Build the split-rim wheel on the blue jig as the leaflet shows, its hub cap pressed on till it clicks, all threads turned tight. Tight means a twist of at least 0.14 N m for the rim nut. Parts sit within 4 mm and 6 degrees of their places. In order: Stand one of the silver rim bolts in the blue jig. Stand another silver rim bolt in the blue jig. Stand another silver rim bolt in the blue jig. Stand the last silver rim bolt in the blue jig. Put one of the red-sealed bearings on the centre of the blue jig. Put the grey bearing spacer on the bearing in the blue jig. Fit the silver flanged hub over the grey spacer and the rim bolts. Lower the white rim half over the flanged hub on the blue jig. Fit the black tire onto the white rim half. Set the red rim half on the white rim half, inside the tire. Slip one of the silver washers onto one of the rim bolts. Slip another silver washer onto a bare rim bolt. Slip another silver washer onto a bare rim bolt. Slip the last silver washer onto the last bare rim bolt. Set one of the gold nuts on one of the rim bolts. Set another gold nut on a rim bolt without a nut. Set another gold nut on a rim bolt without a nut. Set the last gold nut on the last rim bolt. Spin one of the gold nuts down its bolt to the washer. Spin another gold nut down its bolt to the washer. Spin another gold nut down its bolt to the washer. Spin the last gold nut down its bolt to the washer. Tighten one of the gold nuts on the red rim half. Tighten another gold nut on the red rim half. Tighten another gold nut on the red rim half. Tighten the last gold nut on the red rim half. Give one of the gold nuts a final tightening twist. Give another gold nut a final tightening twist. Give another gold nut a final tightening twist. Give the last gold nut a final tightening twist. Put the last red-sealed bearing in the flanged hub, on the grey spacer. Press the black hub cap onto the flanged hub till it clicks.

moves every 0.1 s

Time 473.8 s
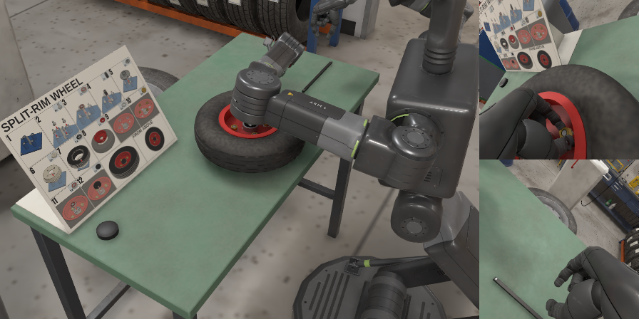C542 R564696612500600500408500538010t515529624i515564625m507543574r490541566l479539560e659677608 L503718536500600500597500525003t521467624i516443625m507455563r490458556l478459551e506656468

L500500500500511500500t499462481r500499499l500499500
L500500500500507500500
L500500501501506500500t496463481r500499500
L500500500501505500500
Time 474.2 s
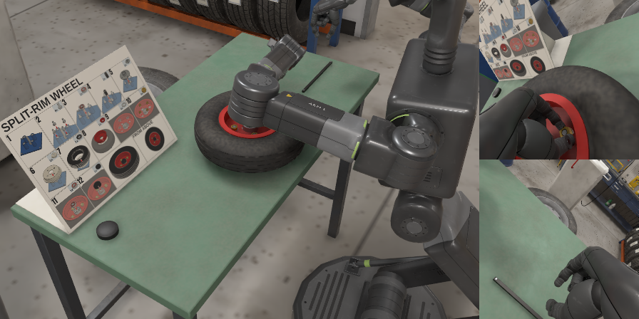C542 R564696612500600500408500538010t515529624i515564625m507543574r490541566l479539560e659677608 L503718536500600500599500515003t522467624i516442625m507455563r490457556l478458551e505656466

L500500500501505500500
L500500501500505500500
L500500501500506500500t494463481i508537477
L500500500500506500500
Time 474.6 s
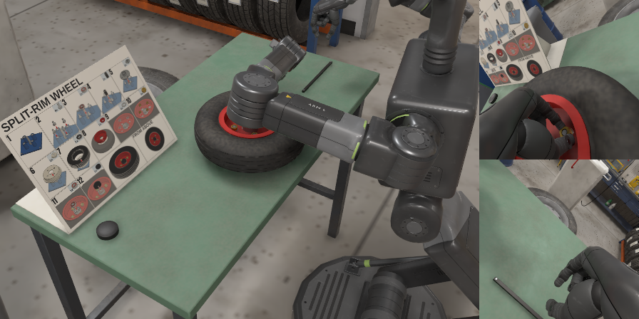C542 R564696612500600500408500538010t515529624i515564625m507543574r490541566l479539560e659677608 L503718536500600500600500509003t522467624i516442625m507455563r490457556l478458551e505655464

L500499499500499500500
hold
Lt493463481
hold
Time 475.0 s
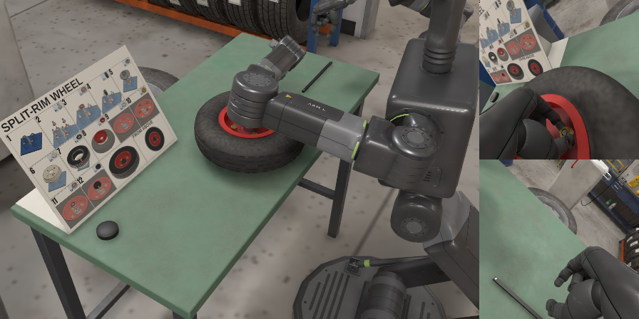C542 R564696612500600500408500538010t515529624i515564625m507543574r490541566l479539560e659677608 L503718536500600499599500511003t521467624i516442625m507455563r490457556l478458551e505656465

hold
L500500500501504500500t493463481
L500500500501508500500
L500500500501510500500t492463481i508538476
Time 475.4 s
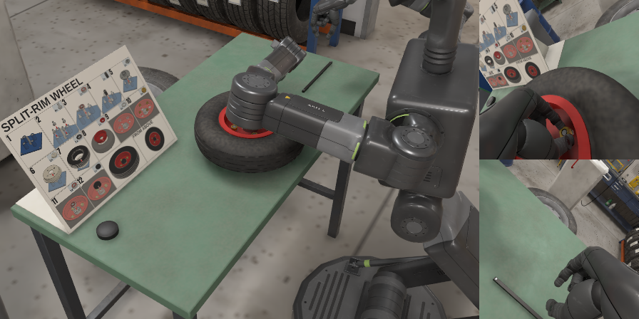C542 R564696612500600500408500538010t515529624i515564625m507543574r490541566l479539560e659677608 L503718536500600500600500505003t521467624i516442625m507455563r490457556l478458551e504656463

L500500500500510500500
L500500500500507500500
hold
Lt491463481
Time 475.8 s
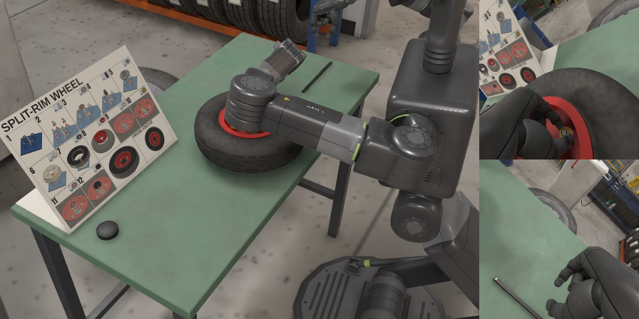C542 R564696612500600500408500538010t515529624i515564625m507543574r490541566l479539560e659677608 L503718536499600500600501498003t521467624i516442625m507455563r490457556l478458551e504655461

hold
hold
Lt491464481
L500499499500500500500
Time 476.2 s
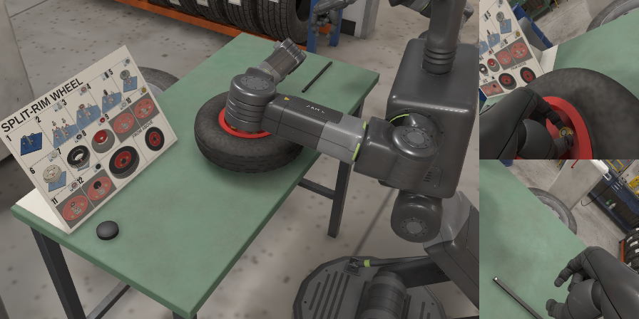C542 R564696612500600500408500538010t515529624i515564625m507543574r490541566l479539560e659677608 L503718536499600500600501498003t519467624i516441625m507455563r490457556l478458551e504655461

hold
hold
Lt491464481i508539475
hold
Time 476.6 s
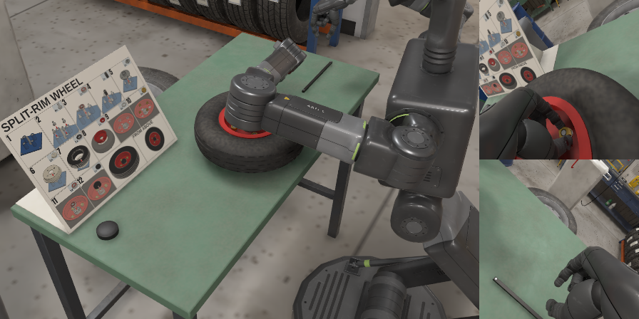C542 R564696612500600500408500538010t515529624i515564625m507543574r490541566l479539560e659677608 L503718536499600500600501498003t518467624i516441625m507455563r490457556l478458551e504655462

Lt494479492i504524489
L500500499t500498499i501503499
L500500499500502499500t500501500i499499500
Lt500501500i498499500
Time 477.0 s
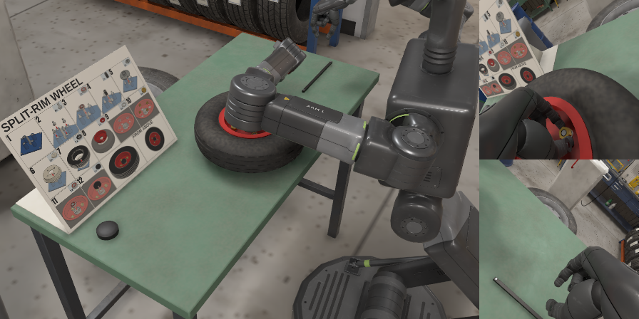C542 R564696612500600500408500538010t515529624i515564625m507543574r490541566l479539560e659677608 L503717536500600500600500498006t519469624i516440625m507455563r490457556l478458551e504655461

Lt499501500i499499500
Lt499502500i499498500
Lt499502500i500497500
Li500497500
Li500497500
hold
Li499497500
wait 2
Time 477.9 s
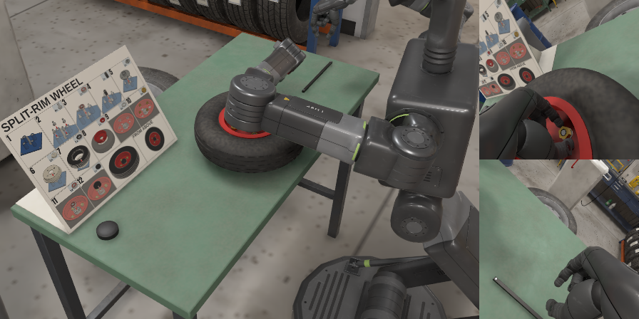C542 R564696612500600500408500538010t515529624i515564625m507543574r490541566l479539560e659677608 L503718536500600500600500497011t519471624i515436625m507455563r490457556l478458551e503655461

R490495492500502500500 L499483495t497498500i500501500m500502511r500503510l501503508
R478491484500503500500 L498468489t497493499i501506499m500502509r500502508l501503507
R467495476500504500500 L495469473501502500500t499488497i502511497m500500503r500500503l501501503
R462502472500506500500 L492482456500504500500t499502501i500498501m499500502r500500502l500500502e491486456
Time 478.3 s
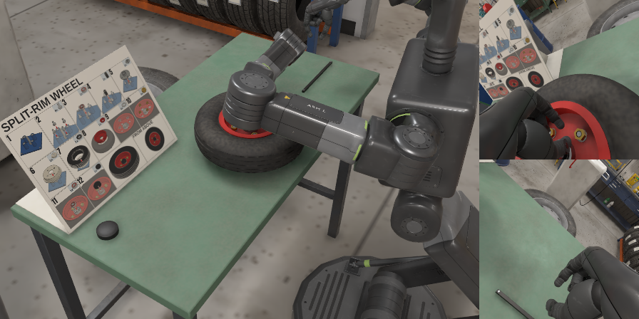C542 R556694607500600499409500542010t515529624i515564625m507543574r490541566l479539560e652668611 L502709532500600500600500496001t516465623i516441624m507457571r490459563l479461557e502651455

R459505469500507500500 L490489446500505500500r500500502
R460504469500507500500 L490492446500505500500
R462505467500507500500e449462503 L489494446500505500500m500500502r500500502
R464505465500506501500e449465499 L486494447500505500500t500501500
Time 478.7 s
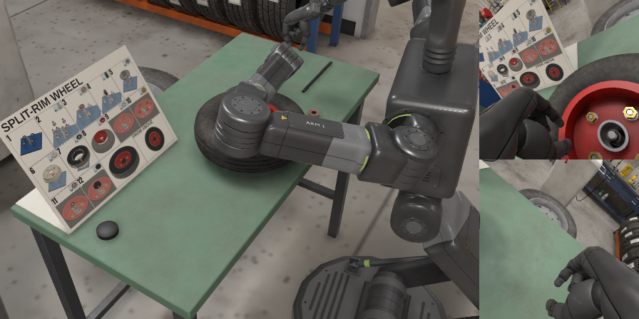C542 R541696596501600499413501550010t515529624i515564625m507543574r490541566l479539560e632652615 L498705512500600501599500489009t515470625i516436626m506457573r490459565l478461559e499649430

R469505462500506501500e448469494 L482494449500505499500
R472505458500506500500 L479493450499505499500
R475505455500506500500 L476494450499505500500e516505441
R478504455500506501500i500501500 L475494452500504500500e519507444
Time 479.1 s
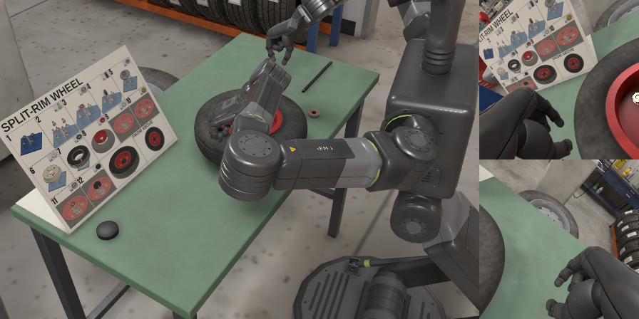C542 R527699580501600500418501557010t515529624i515564625m507543574r490541566l479539560e609640611 L490703491500600500598500482009t515471625i516435626m506457574r490460566l478461559e504651404

R481505454500507501500 L477494451500504500500e524508445
R482505452500507500500 L480494449500504500500
R482506453500507500500 L485494448500504500500
R481506454500507500500 L488494447500504500500
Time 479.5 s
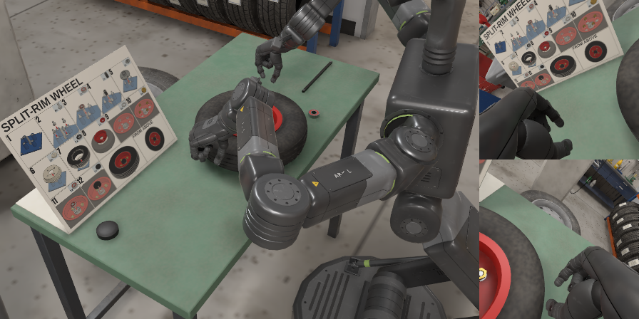C542 R519701560500600500424500565010t515529624i515565625m507543574r490541566l479539560e586633600 L481701470500600500597500476009t515471625i516435626m506457574r490460566l478461559e515655382

R479506456500507500500 L492494447500504501500
R476506457500507500500e454497460 L498494447500505501500
R474506459500507500500e458499458 L503494447500505500500
R472506460500507500500e461503457 L507494446500504500500
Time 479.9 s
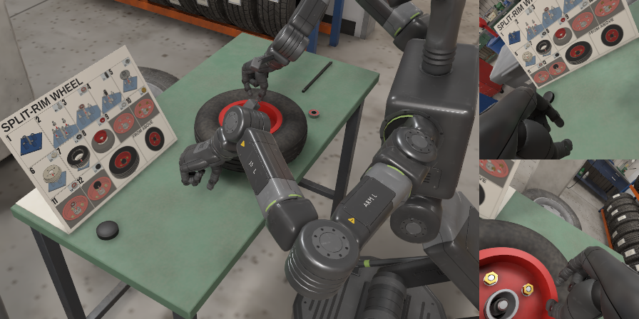C542 R507705539501600500432500573010t515529624i515565625m507543574r490541566l479539560e567632584 L478699445500600501595500469009t515471625i516435626m506457574r490460566l478461559e533662365

R471506461500507501500 L509494446499504500500
R472508463499507501500 L510493448499505500500
R480516473 L509494455500504500500
R489522485500502500500 L508495464500503500500e532516490
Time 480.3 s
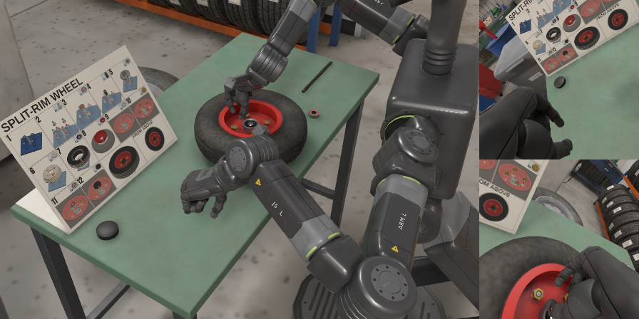C542 R497708525500600500439500579010t515529624i515565625m507543574r490541566l479539560e554636567 L481697425500600501593500464009t515471625i516435626m506457574r490460566l478461559e552669355

R496517495 L505497480
L502498494
hold
hold
